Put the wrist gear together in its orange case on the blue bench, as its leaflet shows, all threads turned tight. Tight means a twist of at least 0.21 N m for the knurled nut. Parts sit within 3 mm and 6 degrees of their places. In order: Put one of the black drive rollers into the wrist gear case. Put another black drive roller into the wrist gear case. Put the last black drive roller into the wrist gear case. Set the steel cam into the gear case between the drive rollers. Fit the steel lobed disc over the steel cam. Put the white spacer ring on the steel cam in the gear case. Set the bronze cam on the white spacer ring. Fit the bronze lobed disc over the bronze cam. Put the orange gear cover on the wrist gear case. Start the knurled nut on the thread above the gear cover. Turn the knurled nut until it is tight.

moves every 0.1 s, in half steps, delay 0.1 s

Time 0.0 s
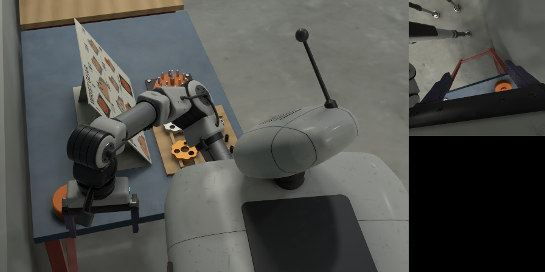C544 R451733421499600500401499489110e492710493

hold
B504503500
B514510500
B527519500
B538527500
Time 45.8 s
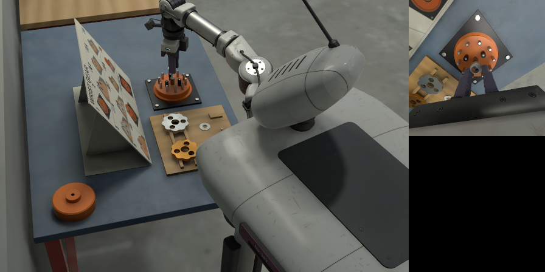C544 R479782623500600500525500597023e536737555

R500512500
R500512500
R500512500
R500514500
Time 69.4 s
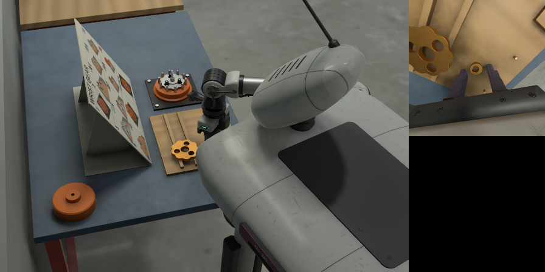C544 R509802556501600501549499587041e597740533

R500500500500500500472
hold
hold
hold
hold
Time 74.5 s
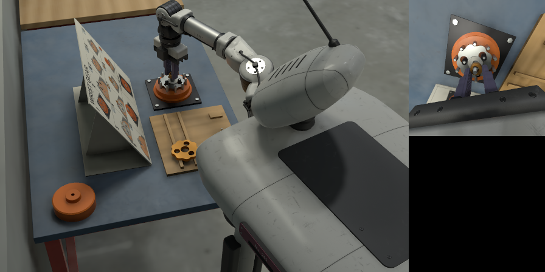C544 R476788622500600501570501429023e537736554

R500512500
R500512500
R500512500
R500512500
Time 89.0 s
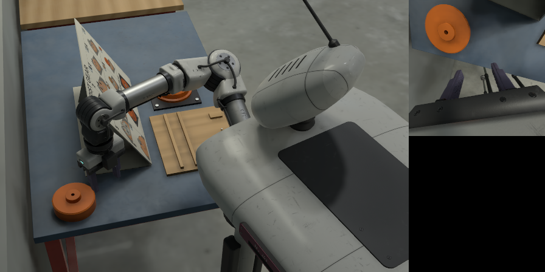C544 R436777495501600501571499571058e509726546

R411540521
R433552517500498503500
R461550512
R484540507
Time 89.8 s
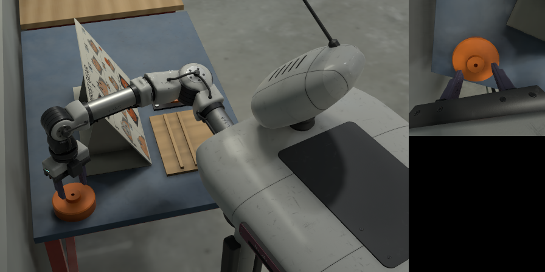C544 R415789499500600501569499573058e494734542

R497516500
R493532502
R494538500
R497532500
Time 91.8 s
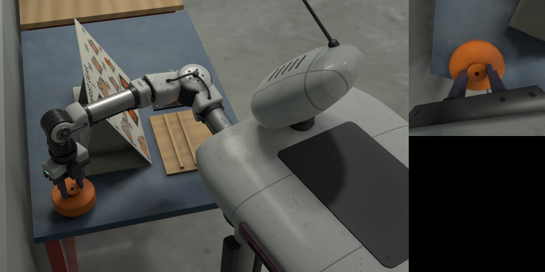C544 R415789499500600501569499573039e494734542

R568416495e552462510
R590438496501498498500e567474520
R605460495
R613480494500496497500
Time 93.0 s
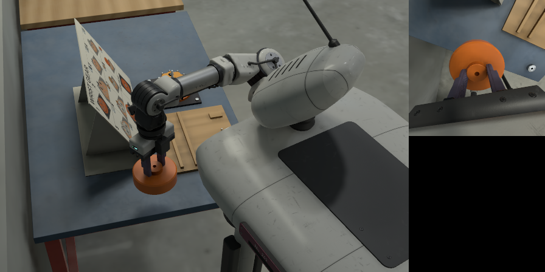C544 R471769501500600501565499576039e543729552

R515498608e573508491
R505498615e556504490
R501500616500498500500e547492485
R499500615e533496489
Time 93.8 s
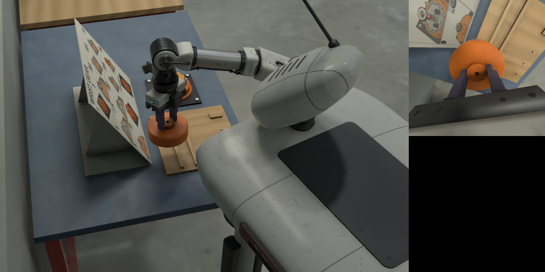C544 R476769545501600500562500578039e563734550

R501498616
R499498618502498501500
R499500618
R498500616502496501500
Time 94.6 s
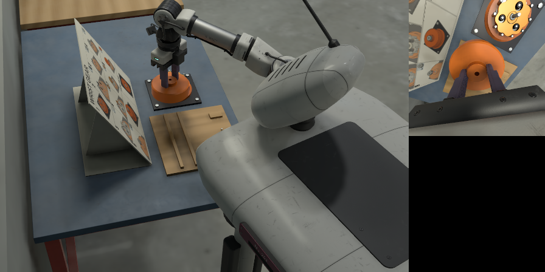C544 R477769593500600500560500580039e554735553

R500506608
R497510592
R499514575
R499522557502498501500
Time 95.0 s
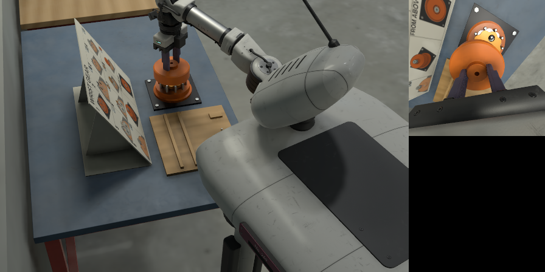C544 R477770614500600500558500581039e541736554

R499530541
R499536523
R501534508501500498500
R502520501
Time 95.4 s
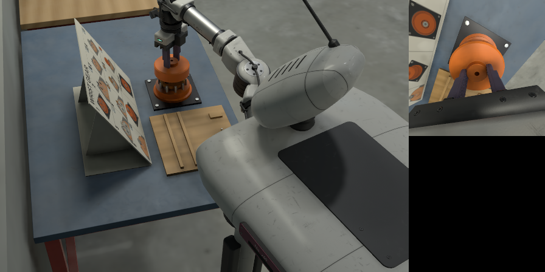C544 R477776623500600501558500582039e534739555

R500506500
hold
hold
hold
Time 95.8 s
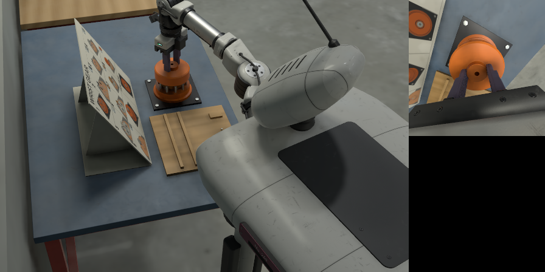C544 R477779623500600501558499582039e534741556

R500500500
R500502500
R500506500
R501508498500502500500
R501510498
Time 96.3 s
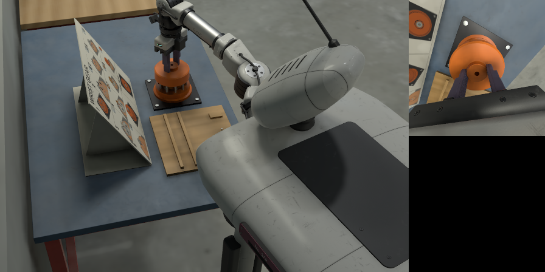C544 R477780623500600501557499582039e534741556

R500510500
R500510500
R500510500
R500510500
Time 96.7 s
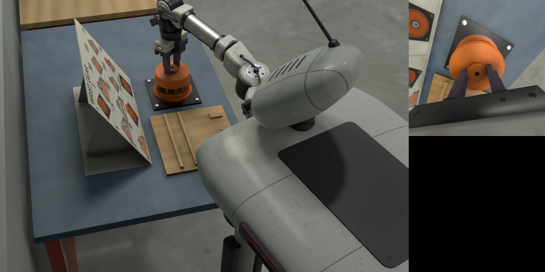C544 R477783623500600501558499581039e535742556

R500510500
R500508500
R500508500
R500508500
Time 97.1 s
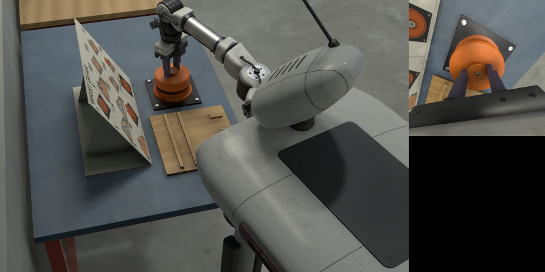C544 R477785623500600501558499581039e536744556

R501510498
R501510498
R500508500
hold
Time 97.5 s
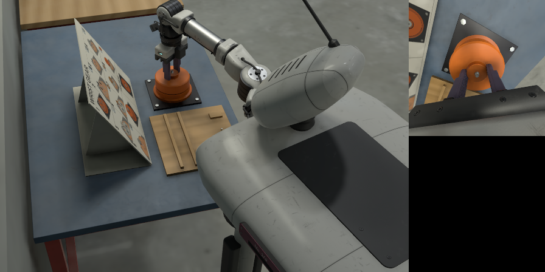C544 R477788623500600501558499581039e537745557

R500500500
hold
hold
R500502500500500500510
R500502500500500500507
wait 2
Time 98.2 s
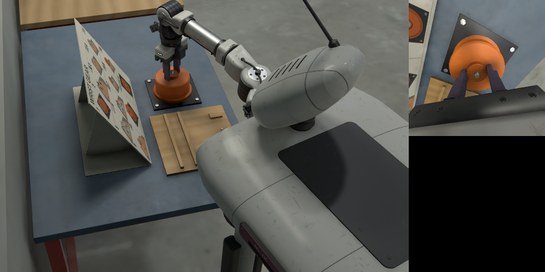C544 R477788623501600501558499581043e537745557

hold
hold
R500492500
R500472500
R500454494
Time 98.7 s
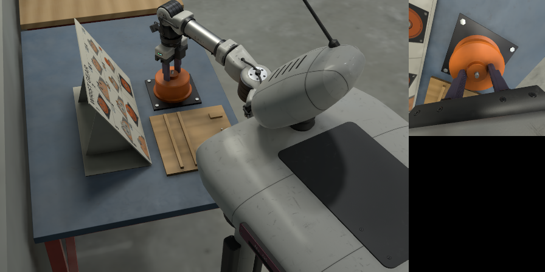C544 R477788623501600501558499581046e537745557

R499450483
R495458459500494500500
R492470430498480499500
R490478404498468499500
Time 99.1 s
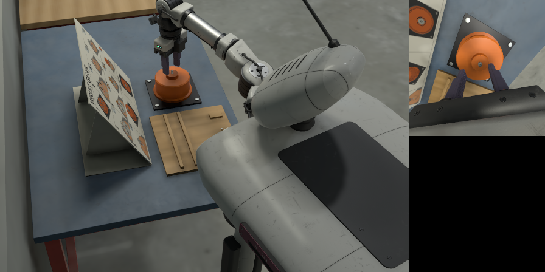C544 R477779619500600501557499582046e538740556

R489486390500462500500
R488494385499460502500
R487498383497460500500
R487500383498462499500e536482489
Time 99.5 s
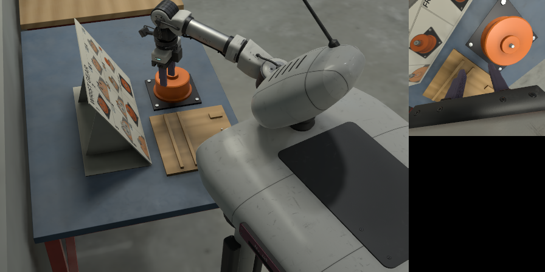C544 R474776598500600502535498594046e551738554

R486502380498464499500e527472487
R486500380497464500500
R485500382496464499500
R487500383497462500500
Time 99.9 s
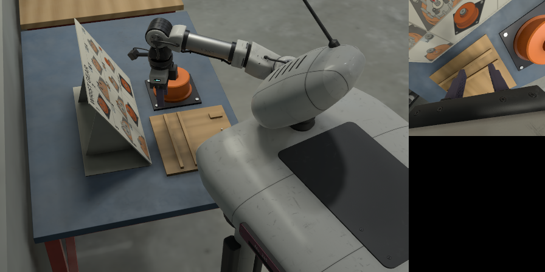C544 R471776574500600502510498600046e557735552

R485500382498462499500
R485500382498464499500
R485500382497464500500
R487502383497464500500
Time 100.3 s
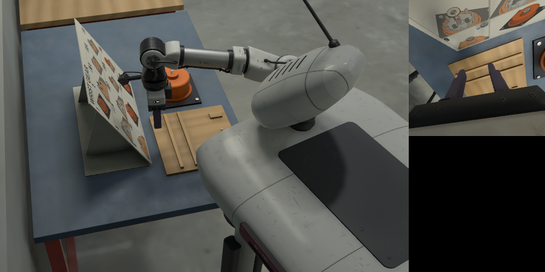C544 R468776550501600502484498599046e556733552

R487500383498464499500
R485500382498464499500
R484500384498462499500
R485500385497462500500
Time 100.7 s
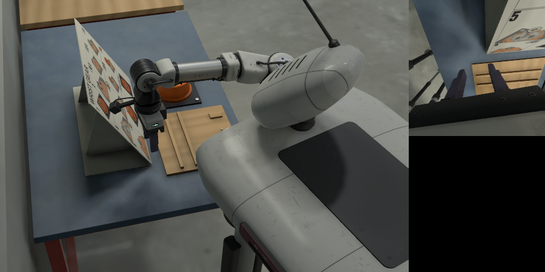C544 R465776526501600501459499591046e550732552

R487500383497464500500e427504506
R488500387500466500500e418506504
R488500395500468500500
R489500409498472499500
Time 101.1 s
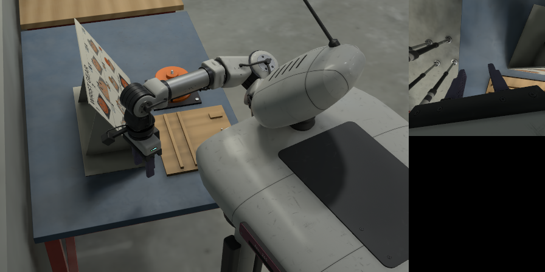C544 R462776503501600501437499578046e535731553

R492500433498478499500
R494500458497486500500
hold
R500500494
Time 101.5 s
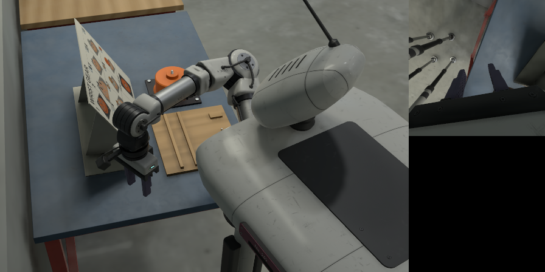C544 R460776488501600501425500567046e523729551

R500500500500500500500
hold
B500499500
B500496501
B500492502
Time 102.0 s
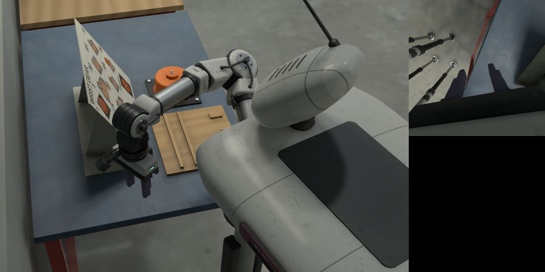C544 R460776487501600501425500566046e523729551

B500487503
B499482504
B499477505
B499472506
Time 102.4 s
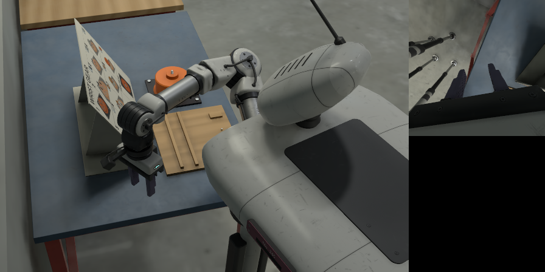C544 R464776489501600501424500566046e526729553

B500469507
B499465508
B499463509
B499460509
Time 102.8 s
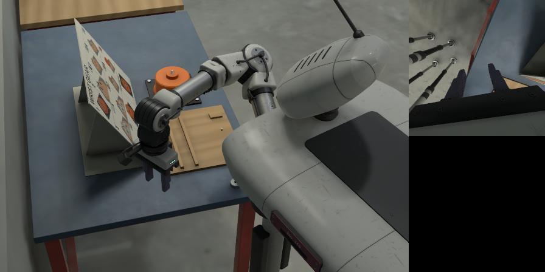C544 R473776493501600501423500564046e534729558

B499458510
B499456510
B499454511
B499454510
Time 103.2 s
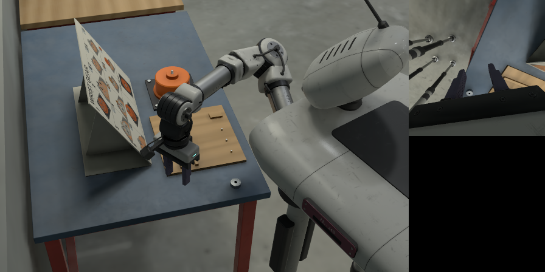C544 R486776499501600501421500562046e545729565

B499454511
B499455510
B499455510
B499457510
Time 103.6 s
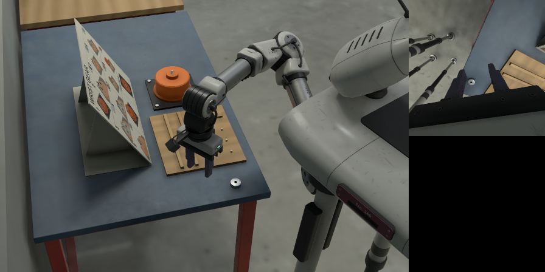C544 R500776506501600501420500559046e557729574

B499459510
B499461509
B500464508
B500467507
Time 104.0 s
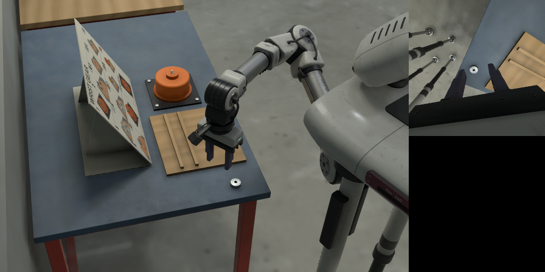C544 R513776512501600501418500557046e568729582

B499471507
B499476506
B499480505
B500485503
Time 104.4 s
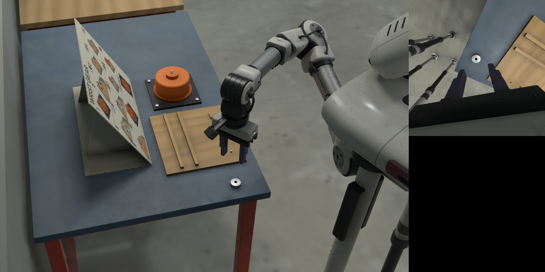C544 R522776517501600501417500556046e575729588

B500489502
B500494501
hold
hold
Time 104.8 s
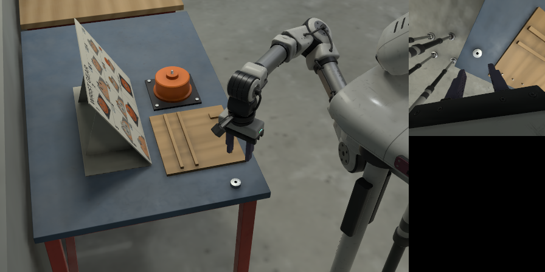C544 R525776519501600501417500555046e578729591

hold
hold
hold
R500516500
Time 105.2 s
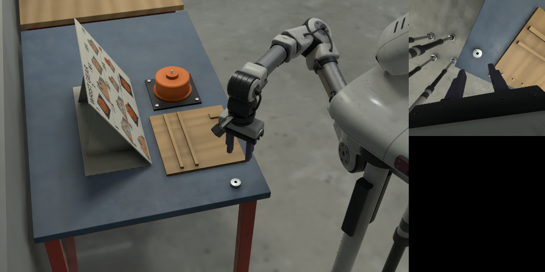C544 R525776519501600501417500555046e578729591

R501534498
R503556500
R500566500
R502570501
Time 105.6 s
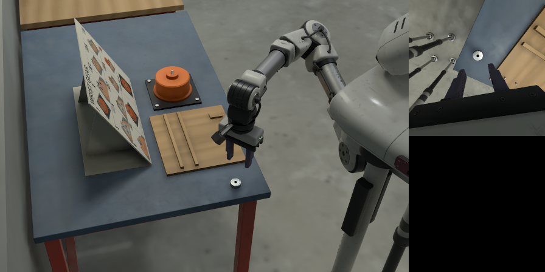C544 R525784519501600501416500555046e578731591

R500564500
R500550500
R500534500
R500518500
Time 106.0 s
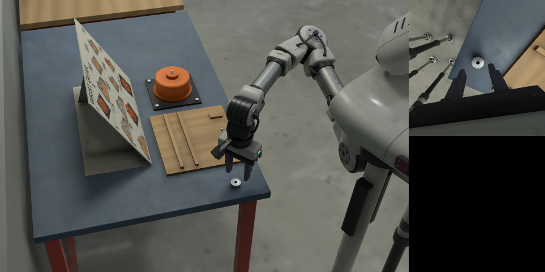C544 R525796519501600501416500555046e576736593

hold
hold
hold
R496514499
R491530498
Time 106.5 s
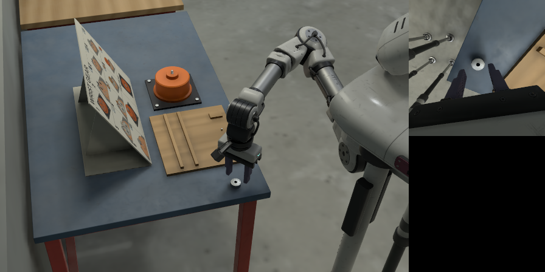C544 R525797519501600501416500555046e576737593

R493536499
R497530500
R500518500
hold
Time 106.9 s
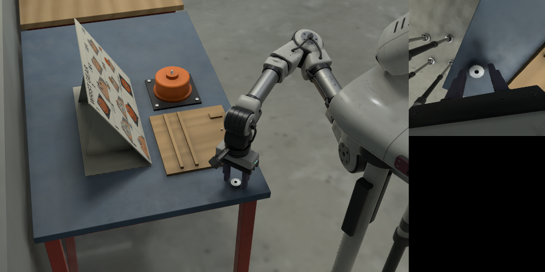C544 R524804519501600501416500555046e574740593

hold
R500500500500500500473
hold
hold
hold
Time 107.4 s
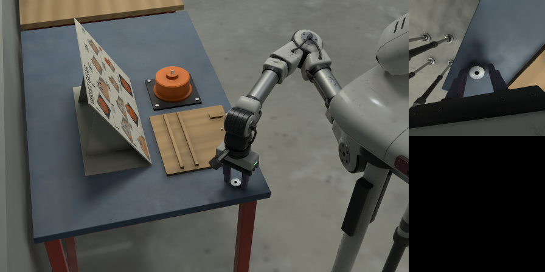C544 R524804519501600501416500555038e574740593

hold
hold
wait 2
R500478500
R499452502
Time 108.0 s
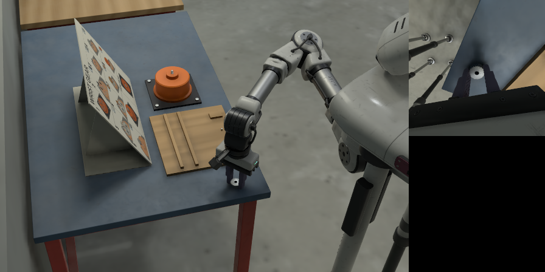C544 R524804519501600501416500555027e574740593

R496424507
R490410518
R482410540500492500500
R471422562500480500500
